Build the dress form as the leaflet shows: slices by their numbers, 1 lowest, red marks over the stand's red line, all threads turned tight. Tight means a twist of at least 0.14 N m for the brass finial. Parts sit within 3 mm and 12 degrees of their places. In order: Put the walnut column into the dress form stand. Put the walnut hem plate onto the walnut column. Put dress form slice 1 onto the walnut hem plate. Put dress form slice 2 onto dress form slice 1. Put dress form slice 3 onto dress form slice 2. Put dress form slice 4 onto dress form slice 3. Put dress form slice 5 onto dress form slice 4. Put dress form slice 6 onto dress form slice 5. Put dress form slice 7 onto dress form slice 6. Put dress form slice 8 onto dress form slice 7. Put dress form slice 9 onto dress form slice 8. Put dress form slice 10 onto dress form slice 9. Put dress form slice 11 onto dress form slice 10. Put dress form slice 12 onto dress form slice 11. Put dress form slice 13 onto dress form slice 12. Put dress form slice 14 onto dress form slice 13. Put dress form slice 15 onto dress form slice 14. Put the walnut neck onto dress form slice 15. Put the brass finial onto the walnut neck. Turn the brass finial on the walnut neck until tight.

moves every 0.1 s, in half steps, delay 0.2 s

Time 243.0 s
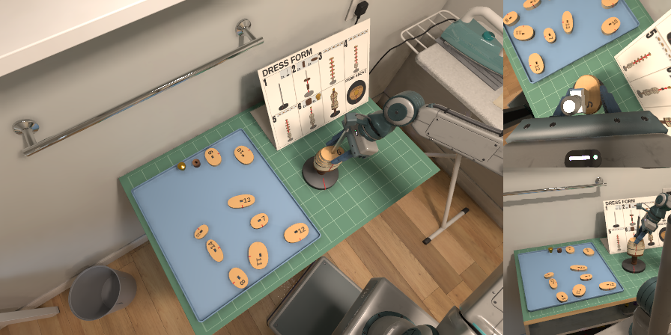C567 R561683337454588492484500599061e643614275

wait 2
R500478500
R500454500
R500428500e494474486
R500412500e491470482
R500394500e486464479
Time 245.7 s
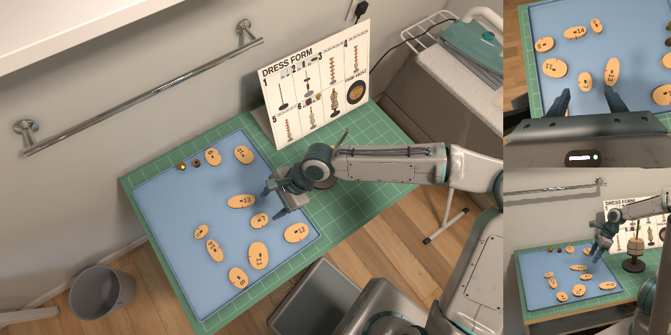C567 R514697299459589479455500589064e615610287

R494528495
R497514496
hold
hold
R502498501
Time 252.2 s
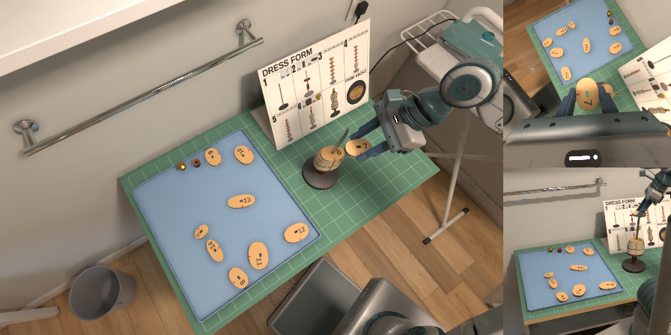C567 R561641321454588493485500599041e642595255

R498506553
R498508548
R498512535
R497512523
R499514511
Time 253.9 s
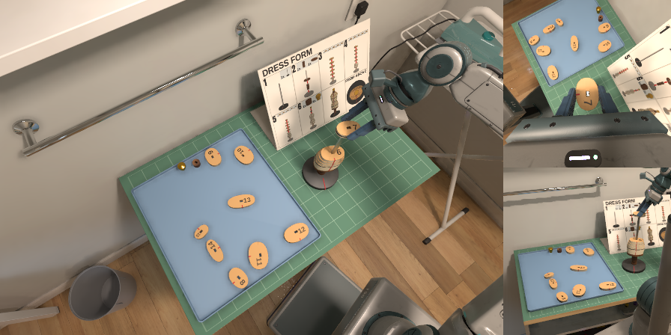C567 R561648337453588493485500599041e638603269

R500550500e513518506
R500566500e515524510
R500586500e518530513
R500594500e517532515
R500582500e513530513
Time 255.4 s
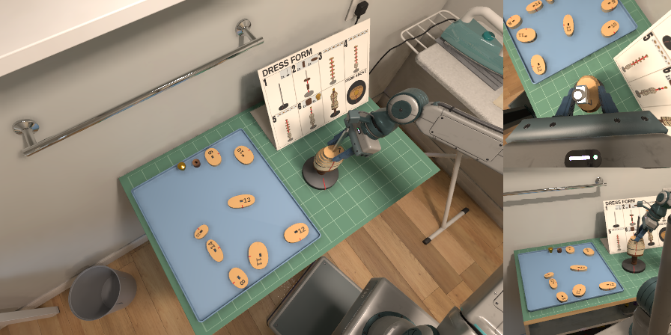C567 R561680337453588493484500599041e644614274

hold
hold
hold
R500492500
R500482500
R500468500
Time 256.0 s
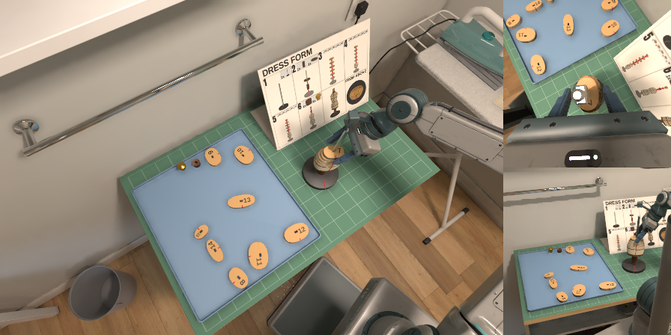C567 R561681337453588493484500599058e644614274

R500456500e496484491
R501444498e494482490
R500436500e492478489
R500430500e488476487
R498424499e486476488
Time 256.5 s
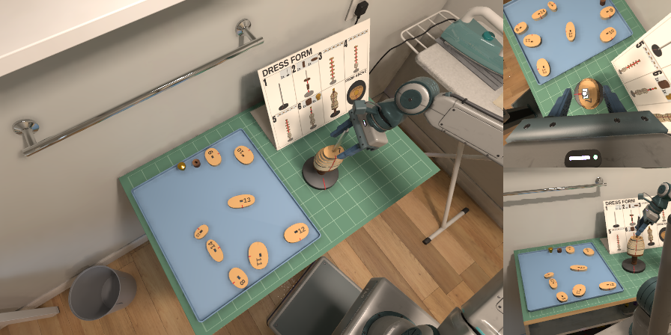C567 R561669337453588493484500599058e643610272

R501422498e486476488
R501422498e485476490
R500428500e483478494
R498432499e482482496
R498440499e484484496
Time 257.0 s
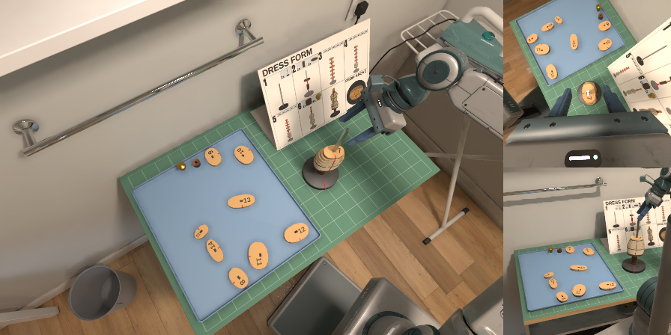C567 R561649337453588493485500599058e639604269

R500450500e486486497
R500466500e489490499
R500478500e492496498
Re496498500
R500496500
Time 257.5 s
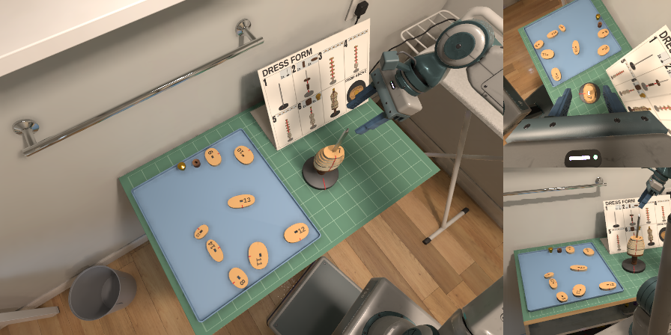C567 R561636337453588493485500599058e635600268

hold
hold
R498502499
R492506498501496498500
R482512496501492498500
R468518493501486498500
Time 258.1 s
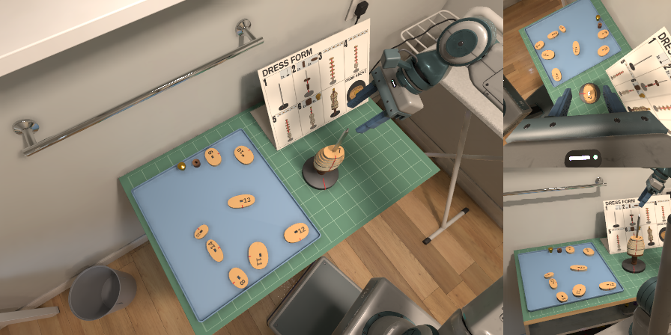C567 R561635336453588493484500599058e635599268

R455526487502478496500e472500520
R442534482502472496500e462498522
R432542475502466496500e455500527
R424548469502460496500e449502530
R417554461504456496500e442500531
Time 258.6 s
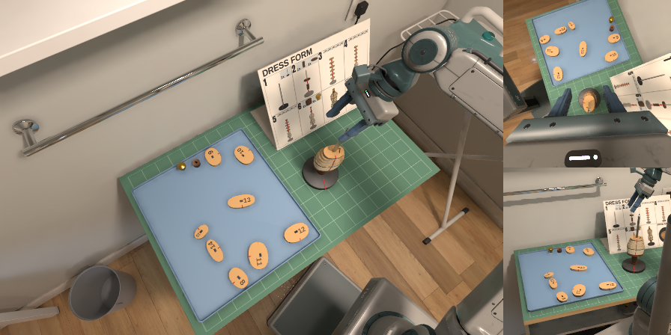C567 R549642333457589485466499594058e629600272

R410558453504452496500e434500530
R408562443502448496500e426502528
R408566434502444496500e420502525
R410568426504442497500e416502521
R413568419504440497500e411500516
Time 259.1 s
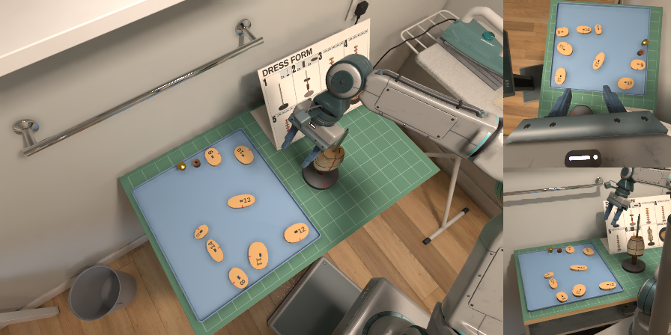C567 R526657321471591470428500570058e612600280

R420568413501438498500e408500510
R427568408501436498500e405500502
R435566405500438500500e406502496
R445560403498440499500e410500488
R455558406498442499500e412500483
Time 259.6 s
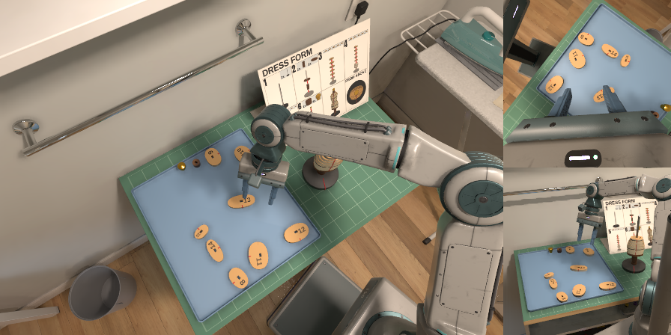C567 R505676298493592461402501519058e588601284

R463554408498442499500e415500478
R470550411496446498500e421500474
R478546418496450500500e427500472
R485542428496454500500e436500471
R490536435496458500500e444500470
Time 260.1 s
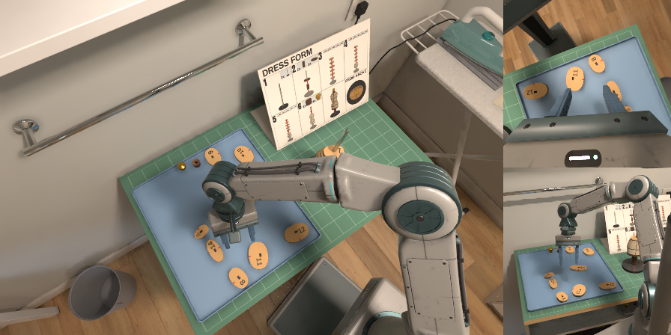C567 R495691273516590460406502466058e565601279

R493530443496462498500e450500471
R495524451498468499500e458500472
R497520461498474499500e467500477
R500514469498480499500e476500481
R500510478497486501500e482498487
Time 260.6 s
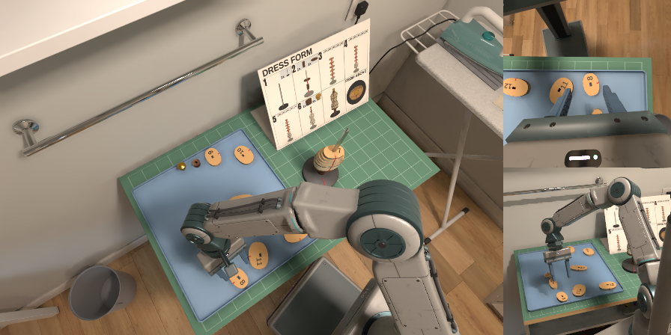C567 R492699258530589465423501436058e550601271

R499506488498492499500
R500502496
R500500500500500500500
hold
hold
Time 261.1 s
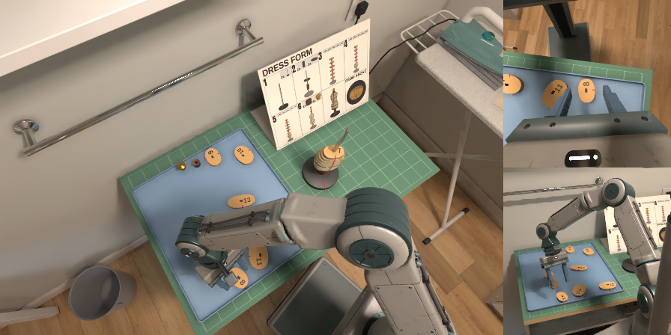C567 R492701254534588467430500429058e545601268

R503506499
R505514498
R506524496
R506534496
R508544497
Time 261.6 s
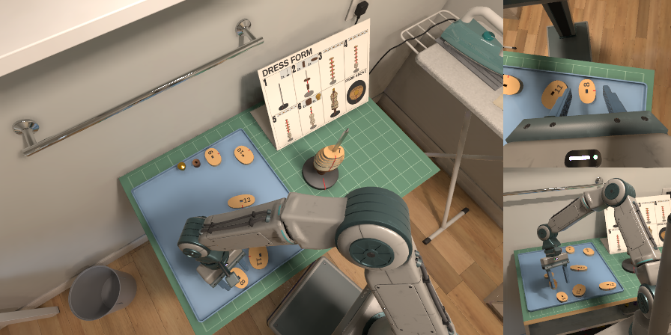C567 R493703254534588467430500429058e545602269

R507550499
R503550499
R501544498
R500534500
R502522501
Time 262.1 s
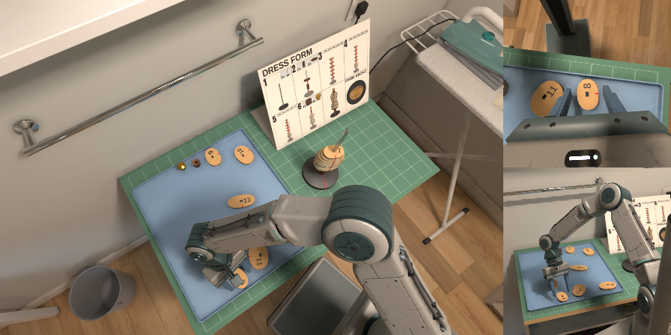C567 R494715253534588467430500429058e542607271

R500510500
R500504500
hold
hold
R500498500500502500460
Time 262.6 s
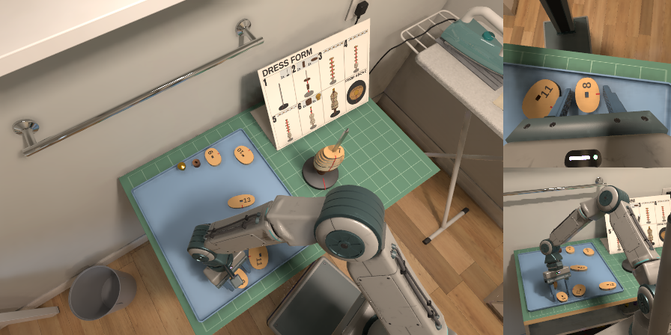C567 R494720253534588467430500429058e540610272

R500498500500502500460
R502500501500500500460
R500500500500500500490
R500500500500500500490
R500500500500500500490
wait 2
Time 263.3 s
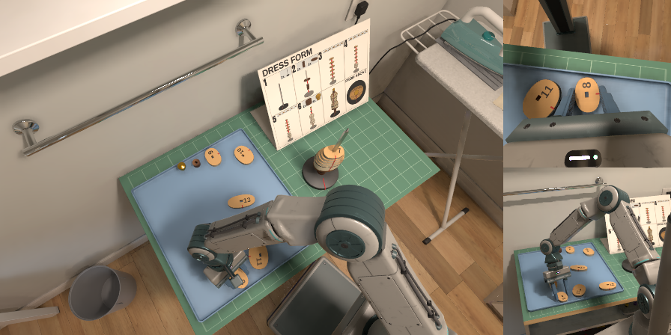C567 R494719253533588467429500429044e540609272

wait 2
R500480500
R502458501499498502500
R510436512501490503500e532464489
R521422526503482504500e542456487
R534414544503476504500
R546412556503474504500
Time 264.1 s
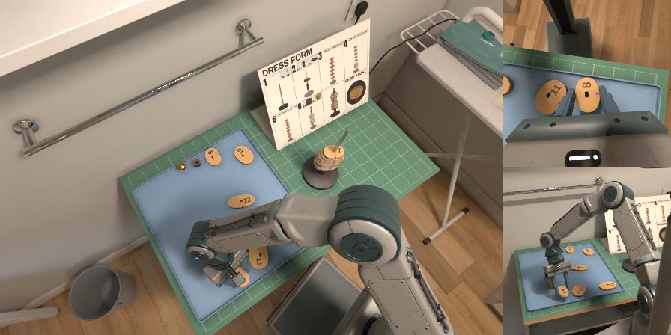C567 R496709255533589469433499426044e544605271

R551414563501474503500
R553418569502474501500
R554422571502472501500
R556424571502472501500
R558424571503474499500e553472484
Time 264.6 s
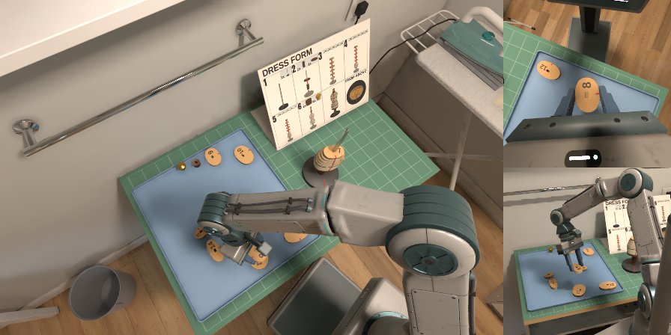C567 R508686271537591479452499412044e559591266

R559426574503474499500
R558428576501474498500
R559430574501474498500
R559432574501474498500
R561432575502474496500
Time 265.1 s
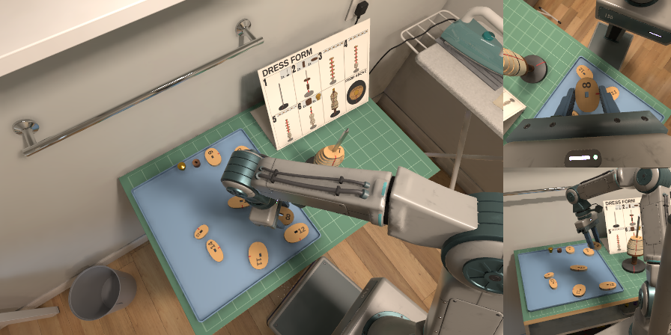C567 R524666290541591489475499403044e573584261

R562434578502474496500
R562438578502474496500
R558444571502476496500e526496502
R552452566502478496500
R547462557500480496500
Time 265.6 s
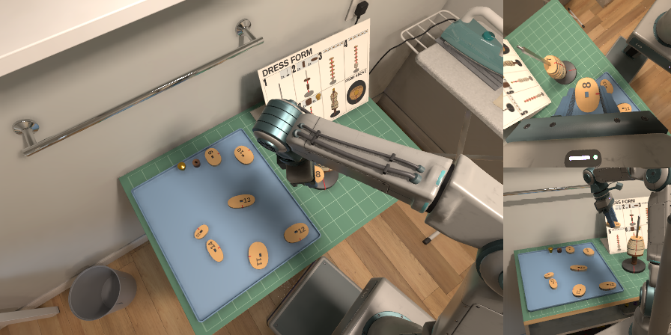C567 R540649310544590499499500400044e581580257

R539472548500482496500
R528484534502488496500
R520492523501492498500
hold
hold
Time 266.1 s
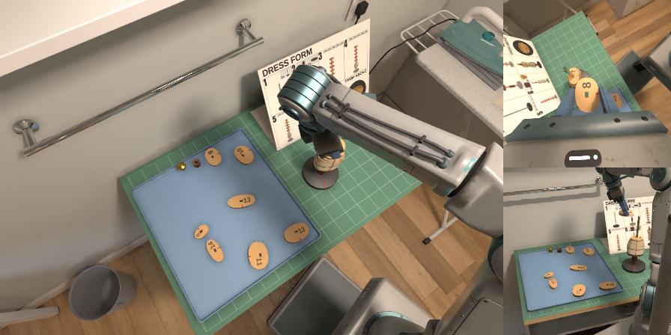C567 R550641323546588506514500401044e585580258

R500500500
hold
R502500501
R507500508
R516500517
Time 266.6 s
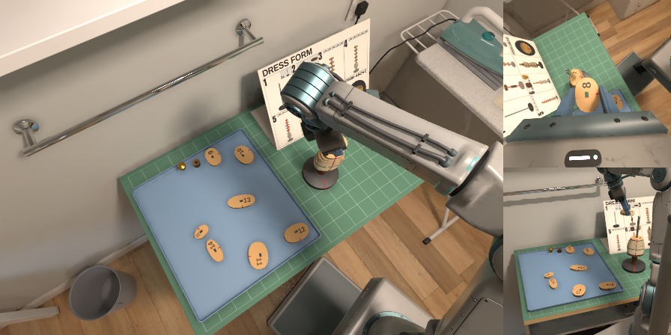C567 R551641324546588507515500401044e586580258

R528502529
R537502538
R542504541
R540506540
R533508532e515512519
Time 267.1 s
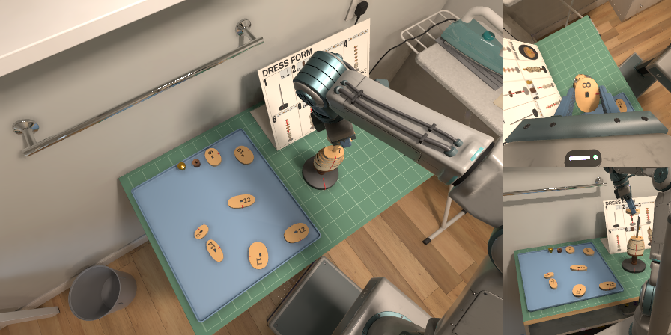C567 R558641331546589506515499401044e587581261

R522510522
R512512513
R503514504
R500518500
R500518500
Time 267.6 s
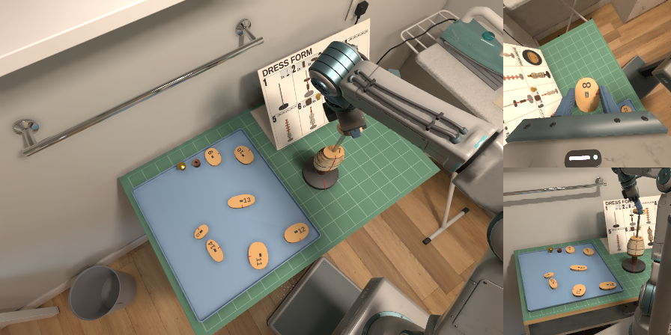C567 R564644337546589507515499401044e590583264

R500512500
hold
hold
hold
R500508500
R500516500
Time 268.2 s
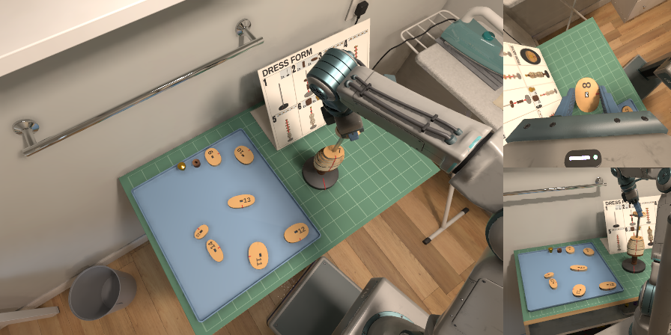C567 R564647337546588507515500401044e590584265

R500526500
R500536500
R500552500
R500566500500502500500
R500580500
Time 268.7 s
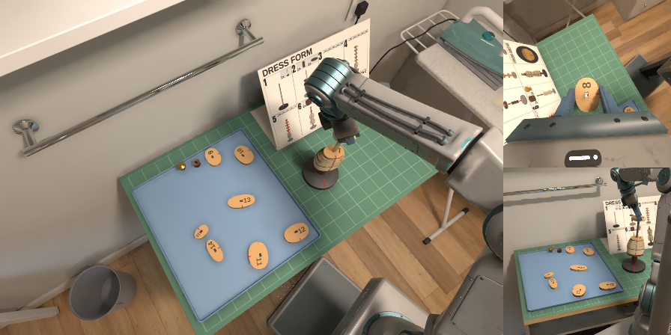C567 R564653337546588507515500401044e591585266

R500588500e505522530
R500574500
R501550498
R501530498
R500518500
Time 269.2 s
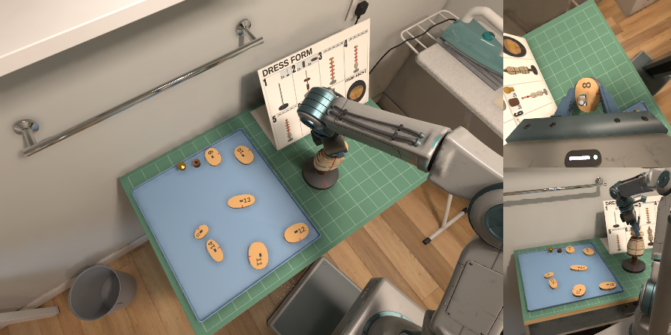C567 R564673337546588506514499401044e591589272

R500510500500500500500
hold
hold
R500502500500500500517
hold
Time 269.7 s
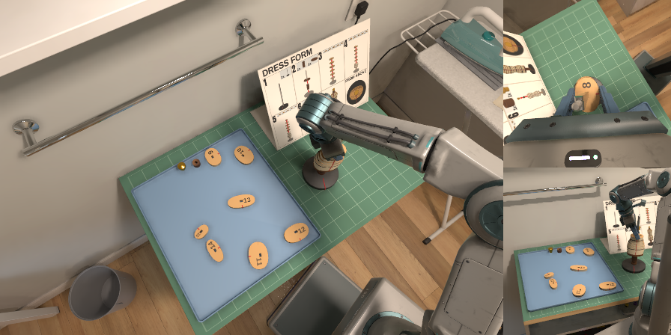C567 R564676337547588507515500401044e591590274

hold
hold
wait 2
R486484497
R469470496499498502503
R449462495497488505500
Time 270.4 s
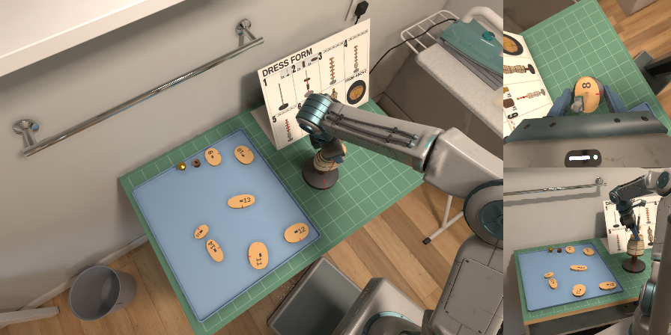C567 R564677337547588507515500401061e591590274

R435464496494476508500
R420480505490460511500
R408502510487448512500e488522525
R403518512489444513500
R402524514493442514500
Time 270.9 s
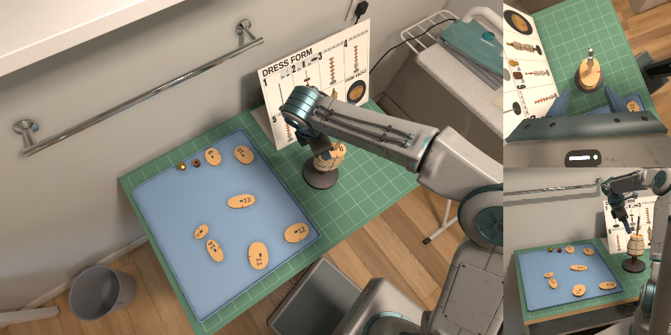C567 R549669337540591510532497405064e587590273

R401530515496442513500
R402536518496442512500
R402540518499442511500
R402540518502442510500e474546534
R404542517504442509500
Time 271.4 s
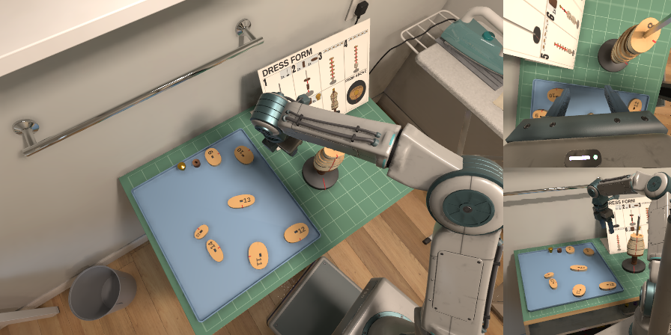C567 R523676341522596520576496435064e581599281

R405546520505442507500
R406548518508440506500
R406550518511442505500
R411552518513442504500
R415554518515442505500e471552521
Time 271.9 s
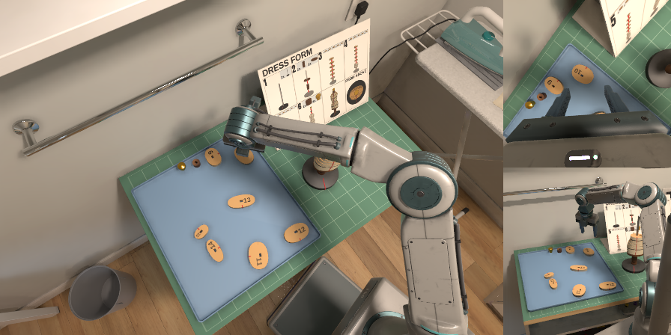C567 R497688346502596529599502484064e572611290

R425552516516448504500e478550518
R439548514517454502500e479546516
R450544511517460502500
R465538507515466501500
R482528504511476501500
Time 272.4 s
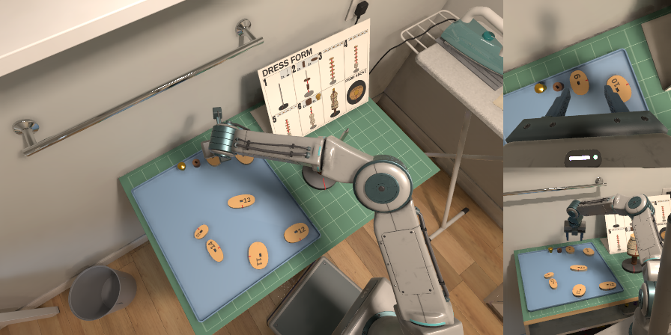C567 R476701350484592536594503534064e563625295

R492518503506486501500
R497510501504494502500
R499504502502498501500
hold
hold
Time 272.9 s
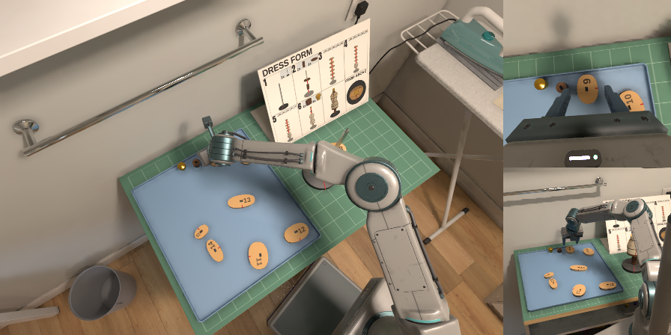C567 R470708351476588540585500552064e562629296

R499508502
R497518505
R496528509
R494534508
R496536504
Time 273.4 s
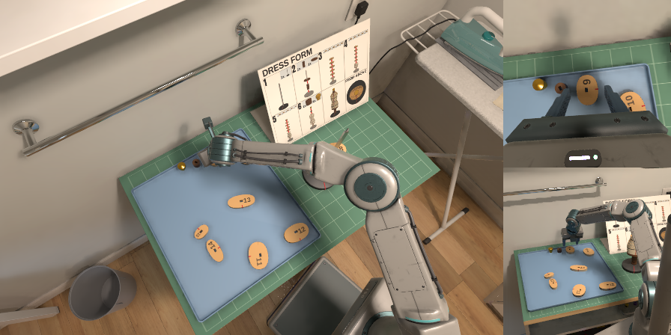C567 R470710352475588540585500552064e561631296

R498532504500502500500
R499524502
R500518500
hold
R500502500
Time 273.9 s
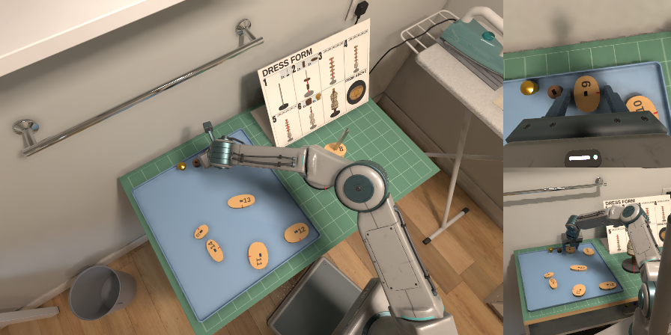C567 R469718353476588540586500551064e559636297

hold
hold
R500500500500500500460
R500498500500500500460
R500500500500500500460
R500500500500500500490
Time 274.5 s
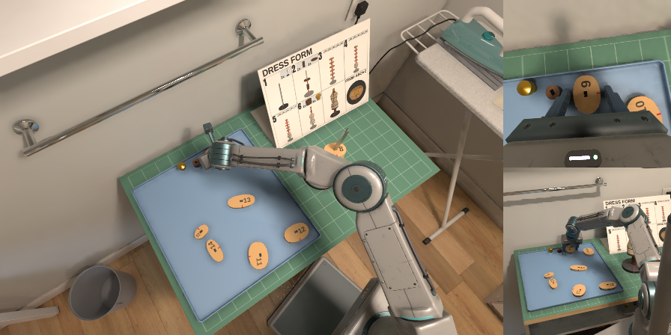C567 R469720353476588540586500551055e558636297

R500500500500500500490
R500498500500500500490
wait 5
R500480500
R503458499500502500500e510482498
R513436497494516499500
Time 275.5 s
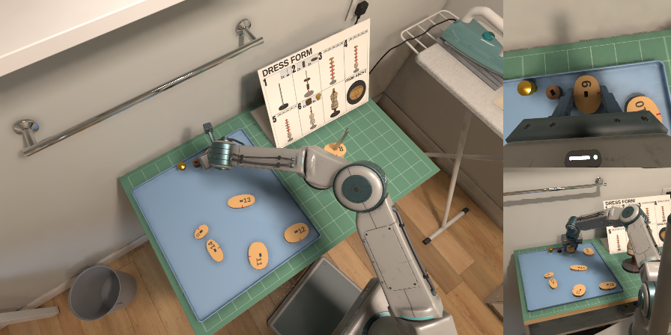C567 R469719353476588540586500551049e558636297

R524428496487532500500
R541420494482544500500
R557416493480552499500
R564416492480556499500e521452484
R568418489483556498500e521454484
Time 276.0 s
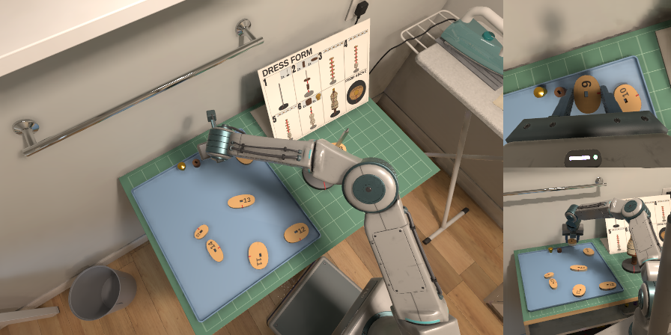C567 R474703352484591537594504533049e561627295

R572420489487556496500e521452479
R577418489489556495500e520452479
R577420489492556494500e518454478
R580424488493558492500e518458478
R581424489495558493500
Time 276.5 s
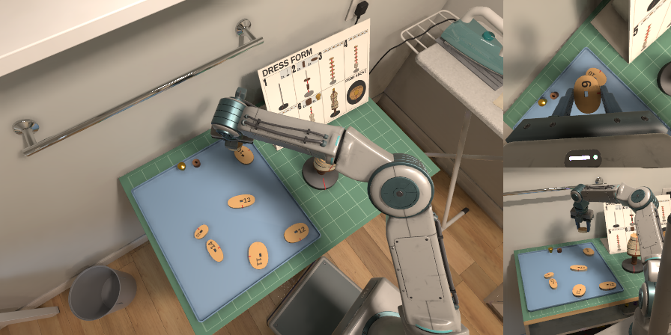C567 R493681350502596529598504481049e567614290

R581426489497558492500
R584426488499558488500
R584428488502556487500
R584430488504556488500
R587434487506556487500
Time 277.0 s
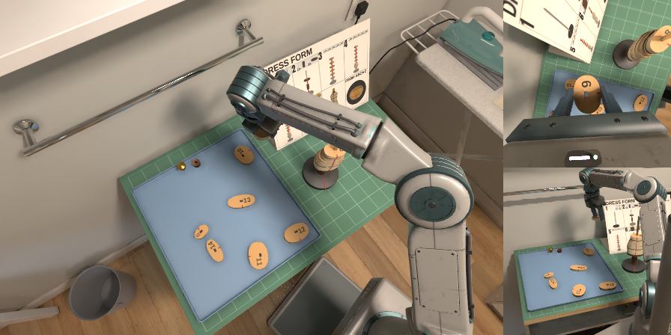C567 R514660346522596520575497434049e572602283

R582442487507552486500
R572450489509548487500
R563462491508540488500e513486488
R554472491507532490500e513490491
R537484494506524492500
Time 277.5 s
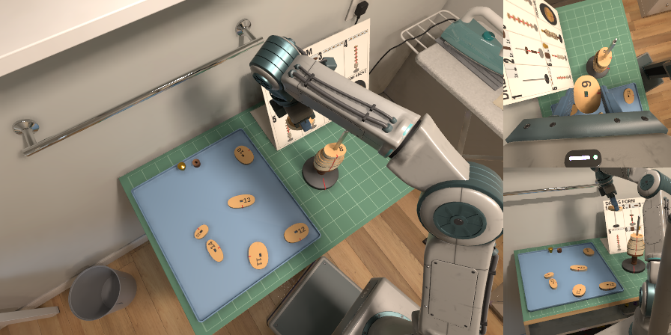C567 R535644343539591511534497406049e576594276

R522494496505516494500
R510498498
hold
hold
hold
